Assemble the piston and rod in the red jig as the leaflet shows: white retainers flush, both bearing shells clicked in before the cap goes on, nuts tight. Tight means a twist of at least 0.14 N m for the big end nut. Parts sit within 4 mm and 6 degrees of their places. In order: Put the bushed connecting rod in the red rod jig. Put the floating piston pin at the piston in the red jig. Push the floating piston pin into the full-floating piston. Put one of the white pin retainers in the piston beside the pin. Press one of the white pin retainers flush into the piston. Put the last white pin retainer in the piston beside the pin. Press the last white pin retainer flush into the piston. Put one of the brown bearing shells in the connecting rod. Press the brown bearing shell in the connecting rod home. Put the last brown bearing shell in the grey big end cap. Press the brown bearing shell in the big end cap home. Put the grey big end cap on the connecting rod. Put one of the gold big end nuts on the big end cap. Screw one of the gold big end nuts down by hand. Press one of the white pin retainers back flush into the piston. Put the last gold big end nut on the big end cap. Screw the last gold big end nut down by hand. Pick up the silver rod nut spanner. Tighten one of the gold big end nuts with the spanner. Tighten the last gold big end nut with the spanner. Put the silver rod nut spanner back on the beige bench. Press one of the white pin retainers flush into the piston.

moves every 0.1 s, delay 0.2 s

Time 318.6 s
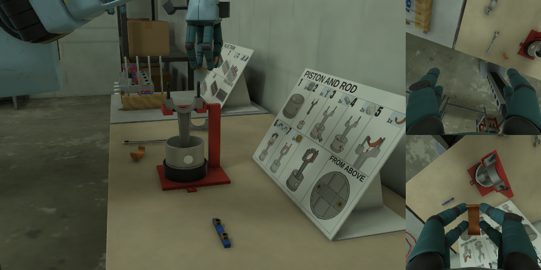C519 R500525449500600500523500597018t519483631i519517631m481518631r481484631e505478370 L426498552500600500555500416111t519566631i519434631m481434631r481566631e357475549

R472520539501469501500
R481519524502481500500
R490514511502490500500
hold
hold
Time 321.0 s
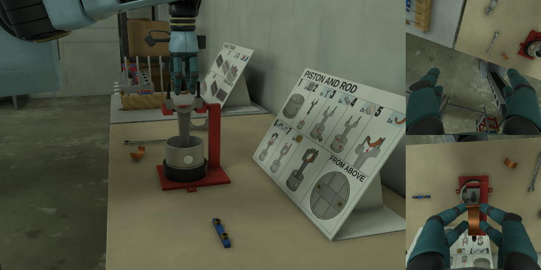C519 R489544466500600499479501598018t519483631i519517631m481518631r481484631e509483393 L426498552500600500555500416111t519566631i519434631m481434631r481566631e357475549

R499513499
R499509499
R500506498
hold
hold
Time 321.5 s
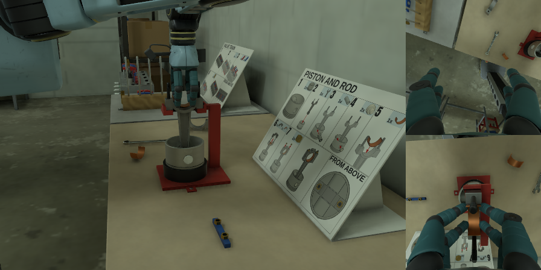C519 R489551466500600499479501598018t519483631i519517631m481518631r481484631e509486393 L426498552500600500555500416111t519566631i519434631m481434631r481566631e356475549

hold
R499500499
hold
hold
Rt500498500i500501500m500501500r500499500
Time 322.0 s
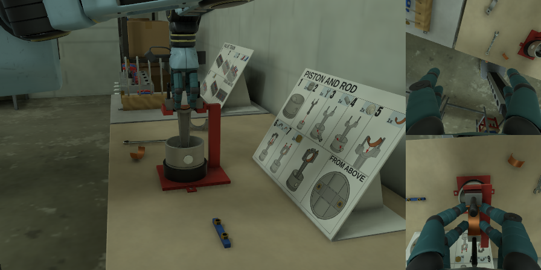C519 R489552466500600500479500598018t519483631i519517631m481518631r481484631e509486393 L426498552500600500555500416111t519566631i519434631m481434631r481566631e356475549

Ri500503501
hold
Rt500499500i500503501m500501500r500499500
Rt500498500i500503501
Ri500503501m500501500
Ri500503501m500501500r500499500
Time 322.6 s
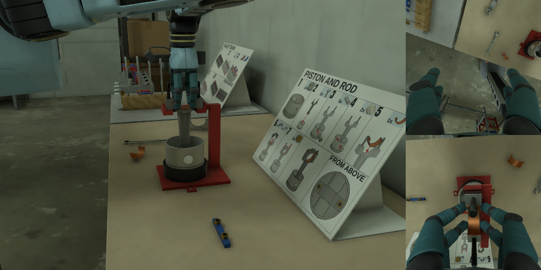C519 R489552466500600500479500598023t519481631i519520632m481520631r481482631e509486393 L426498552500600500555500416111t519566631i519434631m481434631r481566631e357475549

Rt500498500i500503501m500501500
Rm500501500
Rt500498500i500503501m500501500r500499500
Rt500498500m500501500
Rt500498500m500501500
Rt500498500i500503501m500501500r500499500
Rt500498500m500501500
Rt500495500i500522501m500506500r500491500
R500497499t500496500
R500494498i500522500
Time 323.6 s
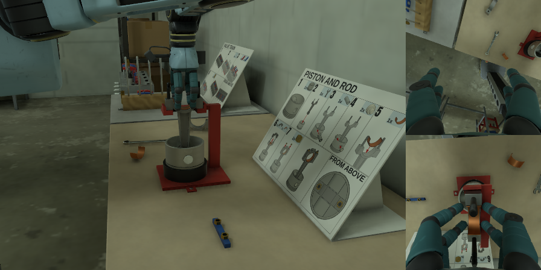C519 R489552466500600500479500598032t519475631i519523634m481522631r481480631e509486393 L426498552500600500555500416111t519566631i519434631m481434631r481566631e357475549

R499490495499500502500i500522498
R497487491499500506500i500520497
R494488484498500511500i500515498
R493492479497499514500i500511498
R493499479497499515500i500508499
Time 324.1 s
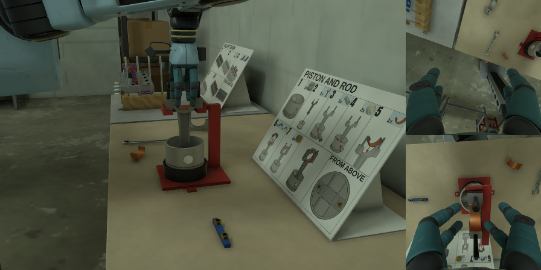C519 R488549465497600499479500598067t519472631i519555633m481528631r481472631e509485392 L426498552500600500555500416111t519566631i519434631m481434631r481566631e357475549

R494505482497499513500i500506499
R496509487i500504499
R498511493
R498511496
R499510498
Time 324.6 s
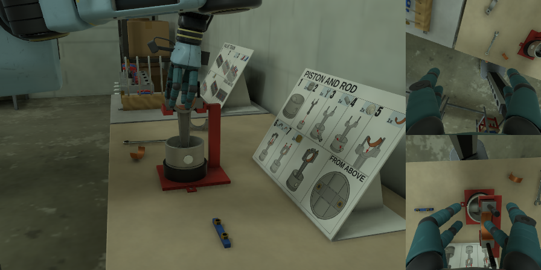C519 R486550458480598495478500598078t519472631i519566631m481528631r481472631e510489385 L426498552500600500555500416111t519566631i519434631m481434631r481566631e357475549

R499508499
R500509498m500501500
R500510498m500503501
R500510498m500504502
Rm500505503
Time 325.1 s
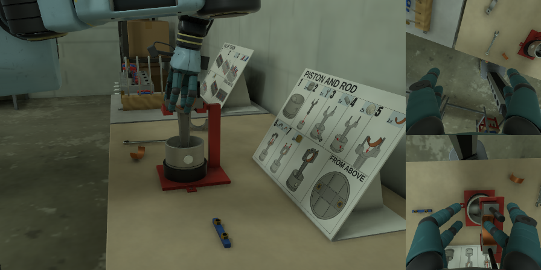C519 R486552458480598496478499598078t519472631i519566631m481527630r481472631e510490385 L425498552500600500555500416111t519566631i519434631m481434631r481566631e356475549

Rm500504503
Rm500503503
Rm500502503
R501505497m500501503e500498503
R501502497
R500498497m500502503
R500494498m500503503
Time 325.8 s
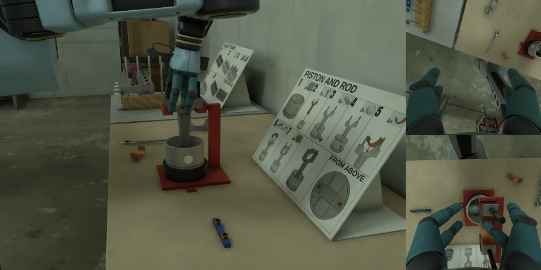C519 R486552458481598497478498598078t519472631i519566631m481526630r481472631e510489385 L425498552500600500555500416111t519566631i519434631m481434631r481566631e357475550

R500490498m500505503
R500488498m500506501
R499489499m500502499
Rm500499498
R499497499m500497498
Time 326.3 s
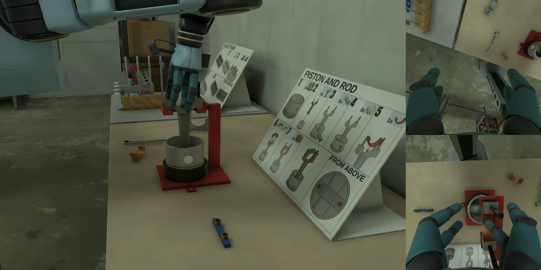C519 R486550458480598495478500598078t519472631i519566631m481530634r481472631e509488385 L426498552500600500555500416111t519566631i519434631m481434631r481566631e357475549

hold
hold
hold
R499494498t500501500i500494500m500498500r500501500
R499487498i500488500
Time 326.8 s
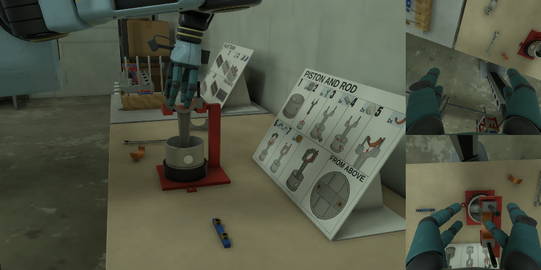C519 R486548458480598495478501598078t519472631i519566631m481529631r481472631e509488385 L426498552500600500555500416111t519566631i519434631m481434631r481566631e357475549

R499472499m500499500
R500460497500501500500i500489500
R504449485500508500500i500489500e495481481
R509446470500517499500i500489500e491479464
R515453450500529497500i500489500
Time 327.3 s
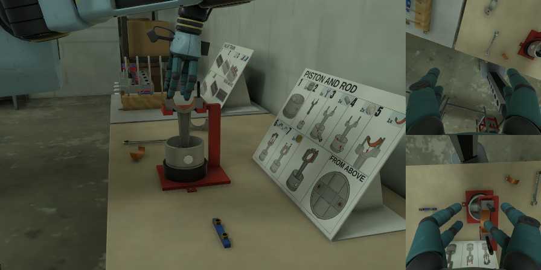C519 R486540458480598495479500598065t519473631i519553631m481527631r481472631e509484384 L426498552500600500555500416111t519566631i519434631m481434631r481566631e357475549

R520464434500538496500i500489500
R523473423499544496500i500489500
R524479419498546496500i500489500
R524480418497548496500i500489500
R523481421497547497500t500503499i500498499m500496499r500505499
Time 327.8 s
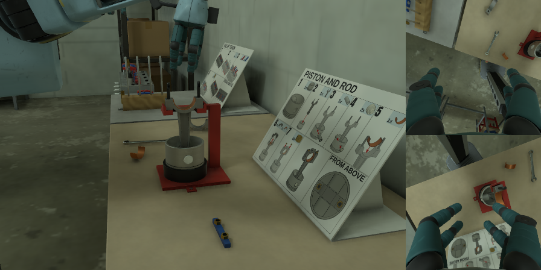C519 R492525441483599503514499599050t519473631i519539632m481527631r481472631e503481363 L426498552500600500555500416111t519566631i519434631m481434631r481566631e357475549

R520484431497541497500t500501500i500494500m500500499r500501500
R515487444497533498500
R510492464497522499500t500499500m500502500r500498500
hold
R502499492
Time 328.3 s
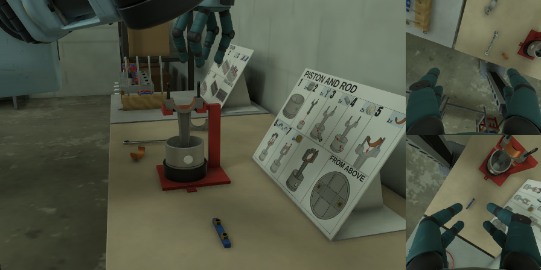C519 R502517411492599509568499573039t519474631i519529631m481527631r481474631e487491337 L426498552500600500555500416111t519566631i519434631m481434631r481566631e357475549

hold
hold
hold
hold
hold
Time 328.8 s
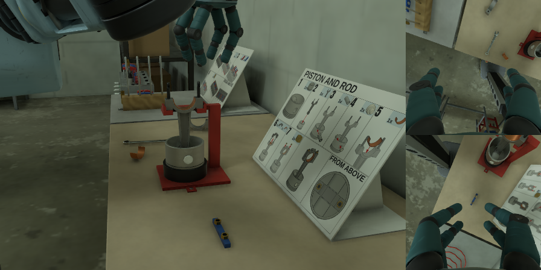C519 R503517408492599508573501568038t519473631i519527632m481527631r481473631e486491336 L426498552500600500555500416111t519566631i519434631m481434631r481566631e357475549

hold
R499499500
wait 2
B500501500
B501506500
B502513500
B502520500
R497499504 B503527500
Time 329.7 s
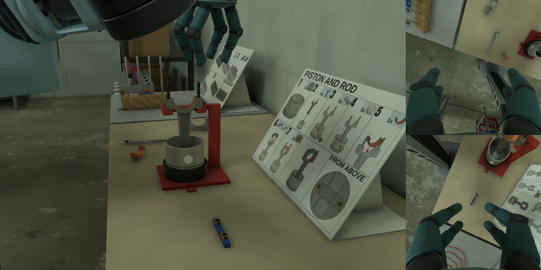C519 R503517408492599508573501568038t519473631i519527632m481527631r481473631e486491337 L426498552500600500555500416111t519566631i519434631m481434631r481566631e356475550

B504533500
B505539499
B505545499
B506550500
B507555500
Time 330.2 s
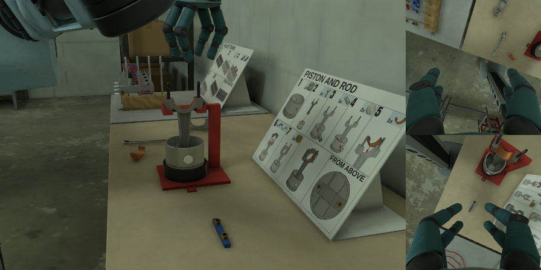C519 R495517424492599508573501568038t519473631i519527632m481527631r481473631e477491355 L418498568500600500555500416111t519566631i519434631m481434631r481566631e348475568

B507559500
B508563500
B508566500
B508569499
B508571499
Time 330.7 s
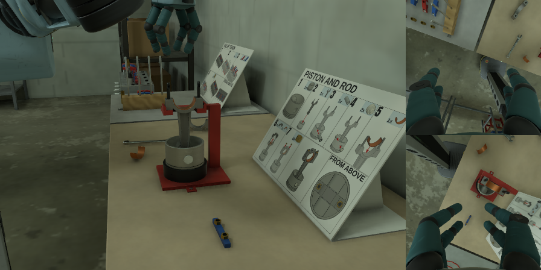C519 R481517451492599508573501568038t519473631i519527632m481527631r481473631e463491383 L405498595500600500555500416111t519566631i519434631m481434631r481566631e334475596

B509572500
B509573500
B509572499
B509571499
B508570500
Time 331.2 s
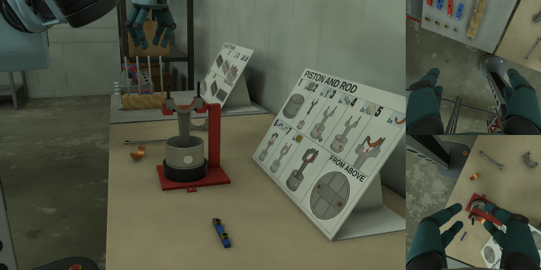C519 R466517481492599508574501568038t519473631i519527632m481527631r481473631e450491410 L390498625500600500555500416111t519566631i519434631m481434631r481566631e321475623

B508568500
B508565500
B508561500
B507557500
B506553499
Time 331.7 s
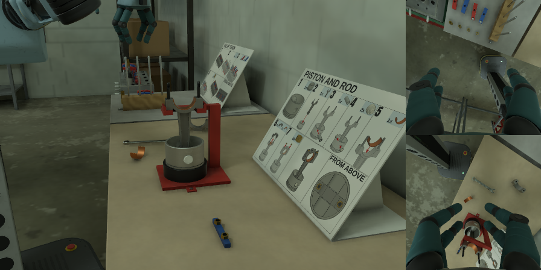C519 R450517514492599508574501568038t519473631i519527632m481527631r481473631e434491442 L374498658500600500554500416111t519566631i519434631m481434631r481566631e305475656

B506548499
B505542500
B504536500
B503530500
B503523500
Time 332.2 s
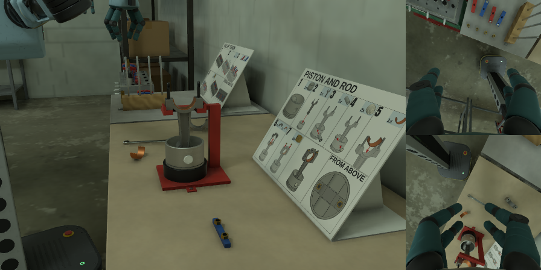C519 R438516538492599507574501567038t519473631i519527632m481527631r481473631e422491466 L362498683500600500554500416111t519566631i519434631m481434631r481566631e294475680

B502517500
B501510500
hold
hold
hold
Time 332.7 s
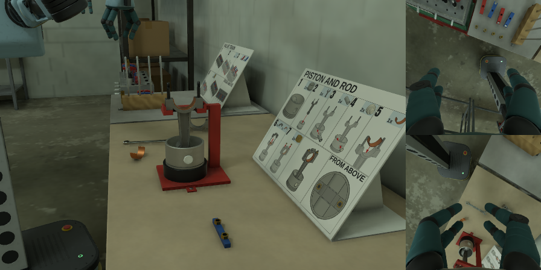C519 R433517549492599507574501567038t519473631i519527632m481527631r481473631e416491476 L357498693500600500554500416111t519566631i519434631m481434631r481566631e288475690

hold
hold
hold
R501509493500504500500
R504519484499509499500
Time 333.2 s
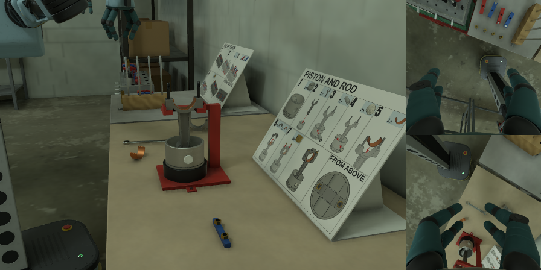C519 R434517548492599508574501567038t519473631i519527632m481527631r481473631e417491476 L358498692500600500554500416111t519566631i519434631m481434631r481566631e288475690

R508535471499516499500
R511547462498521498500
R513555456498525498500
R513559453497526498500
R513560452497527498500e454519481
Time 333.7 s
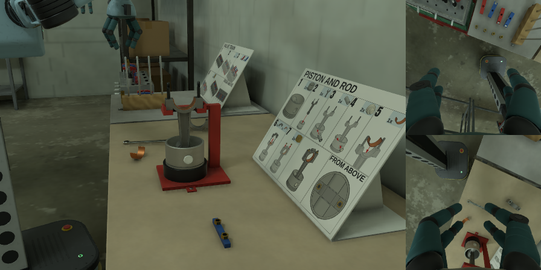C519 R436525542494599508582501557038t519473631i519527632m481527631r481473631e410496471 L358498692500600500554500416111t519566631i519434631m481434631r481566631e288475690

R513561452496528498500
R514561452496528498500
R514561452496528499500
R514561451496528499500e476503494
R514561451496527499500e481502495
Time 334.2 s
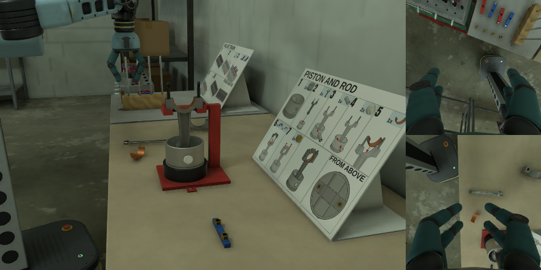C519 R443551522498600505598501521038t519473631i519527632m481527631r481473631e391503463 L358498692500600500554500416111t519566631i519434631m481434631r481566631e288475690

R514561451496527499500e488502497
R514560453497527499500e495502499
R512558459497523499500e502503501
R509553468497518499500
R505542479498512499500
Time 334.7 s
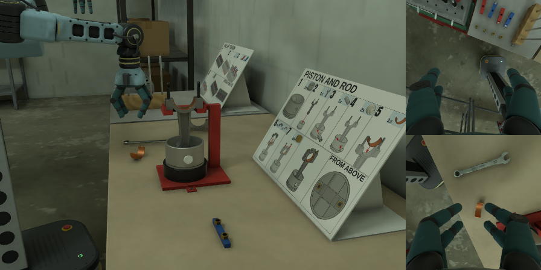C519 R448572506499600502599502488038t519473631i519527632m481527631r481473631e387504462 L358498692500600500554500416111t519566631i519434631m481434631r481566631e289475690

R503530489
R501517495
hold
R499503499
hold
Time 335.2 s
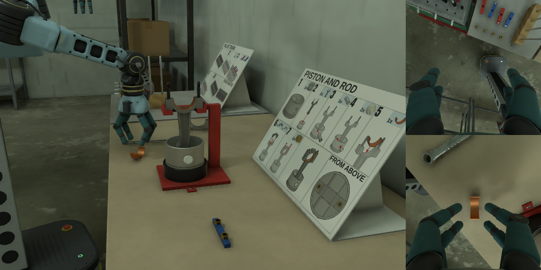C519 R451588497499600500596501472038t519473631i519527632m481527631r481473631e390504462 L358498692500600500554500416111t519566631i519434631m481434631r481566631e288475690

hold
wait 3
R499499501
hold
R500499501
hold
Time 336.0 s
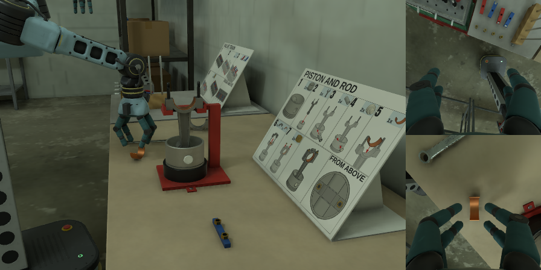C519 R451589497500600500596500472038t519473631i519527632m481527631r481473631e390504463 L358498692500600500554500416111t519566631i519434631m481434631r481566631e288475690

hold
hold
hold
R499505500t500503499i500493498m500495499r500506499
R499510500500500499500t500515496i500475492m500477493r500524493
R500517499t500506499i500490498m500492499r500509498
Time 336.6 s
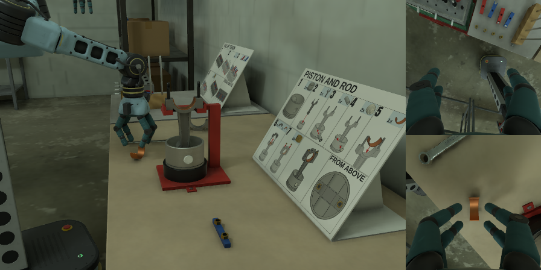C519 R451589497500600500596500472037t519474631i519526631m481527631r481473631e390504463 L358498692500600500554500416111t519566631i519434631m481434631r481566631e288475690

R500521499t500518494i500474489m500474490r500526489e515494504
R500522499t500494502i500511503m500509503r500490503e515494504
R499519499e514494504
R499514499e513494504
R499510499
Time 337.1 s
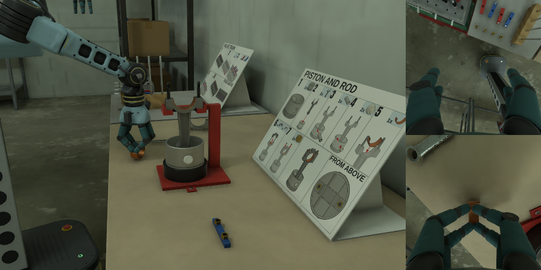C519 R451596497500600500596500472008t519485628i519509627m481511627r481490627e394502464 L358498692500600500554500416111t519566631i519434631m481434631r481566631e289475690

R499506500i500504501
hold
hold
hold
hold
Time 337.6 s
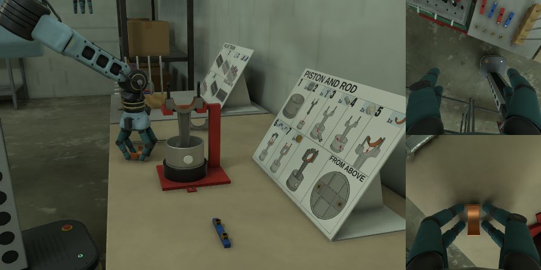C519 R451600497500600500596500472030t519477631i519523631m481523631r481477631e397501465 L358498692500600500554500416111t519566631i519434631m481434631r481566631e289475690

Rt500504500i500495500m500496500r500504500
hold
Rr500505500
Rt500504500i500495500m500496500r500504500
Rt500504500i500496500m500496500r500504500
Ri500495500r500504500
Rt500501500i500498500m500499500r500502500
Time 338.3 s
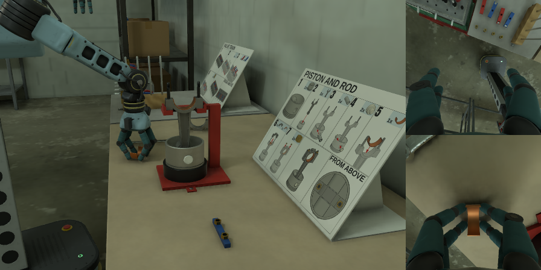C519 R451600497500600500596500472019t519482631i519518631m481518631r481482631e397501465 L358498692500600500554500416111t519566631i519434631m481434631r481566631e289475690

Rt500502499i500495498m500496498r500505498
hold
hold
Rm500496499r500504499
hold
hold
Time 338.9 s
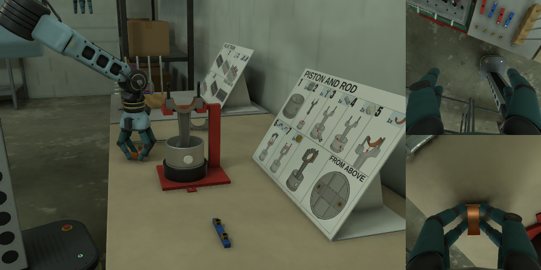C519 R451600497500600500596500472018t519482631i519517631m481518630r481483631e397501465 L358498692500600500554500416111t519566631i519434631m481434631r481566631e289475690

R499494500
R500487502500501500500
R505476509500505500500
R511470519500510500500
R522472535500519500500
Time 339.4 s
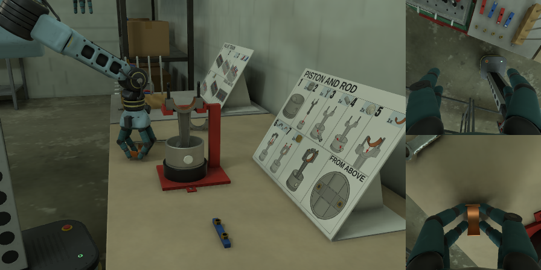C519 R452598498500600500596500471018t519482631i519517631m481518631r481483631e397501464 L358498692500600500554500416111t519566631i519434631m481434631r481566631e289475690

R532479549500528500500
R539486560500534500500
R542489565500537500500
R542490567500537500500
R541490567500537499500e557494549
